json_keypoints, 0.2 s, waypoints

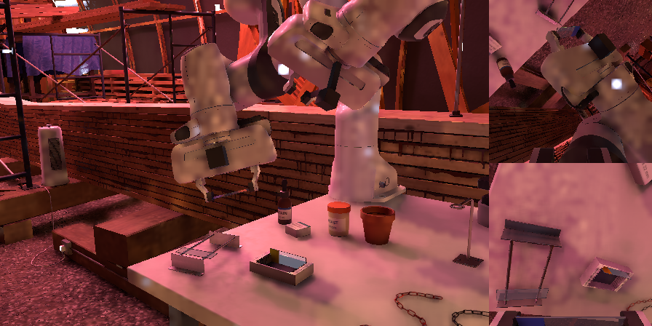R 532 -262 969, -1 33 -94, -67 70 25, 74. L 450 -158 1154, 18 -73 -66, 80 -28 53, 24. Camera 1012 446 1200, -58 -79 -20, -81 59 -3
{"right": {"points": [533.2, -301.9, 1082.5, 564.1, -294.9, 957.5, 500.7, -229.2, 981.1]}, "left": {"points": [428.4, -70.6, 1232.6, 468.2, -164.3, 1165.4, 432.7, -152.1, 1141.9]}}

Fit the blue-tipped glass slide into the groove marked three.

{"right": {"points": [536.5, -305.4, 1094.9, 558.1, -281.0, 971.5, 493.8, -230.7, 1000.6]}, "left": {"points": [428.5, -70.5, 1232.7, 468.1, -164.2, 1165.4, 432.7, -152.0, 1141.9]}}
